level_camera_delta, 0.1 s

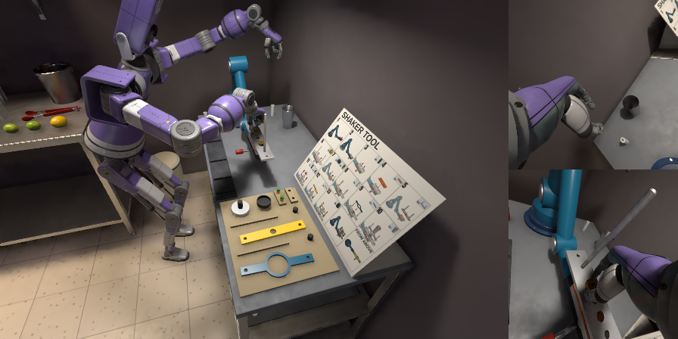R -5 630 1017, 0 100 0, 51 0 86, 13, tips 15 29 125, 15 71 125, 6 44 74, -10 40 66. L 98 434 1406, 0 100 0, -98 0 19, 20, tips 16 -22 124, 15 -72 126, 6 -43 74, -10 -40 66. Base. Camera 796, -1 65 76, 100 1 0

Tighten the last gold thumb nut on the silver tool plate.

R500501500500500500497t500500499i500494500m500500500r500500500 L500500500500500500501t500500500i500500500m500500500r500500500 B500500500
